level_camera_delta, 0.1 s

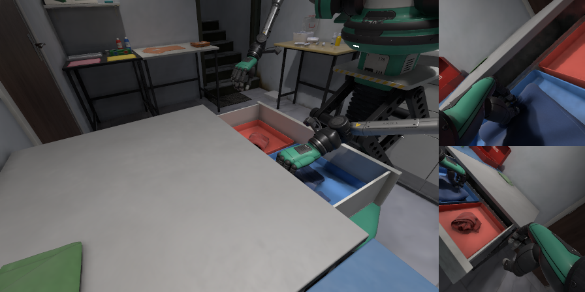R 99 301 900, -15 97 -17, -64 -23 -74, 35, tips 15 22 124, 21 72 125, 4 72 125, -13 73 121, -28 75 109. L 164 440 452, -32 94 -9, 91 34 25, 3, tips 16 -34 125, 21 -53 126, 2 -52 127, -13 -48 122, -28 -49 109. Base. Camera 487, -3 57 82, 100 5 0

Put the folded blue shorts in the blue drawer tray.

R500500500t500500500i500500500r500501500l500500500 L495506498499499504497t503465483i498523490m503512493r500500499l500500500 B500500500
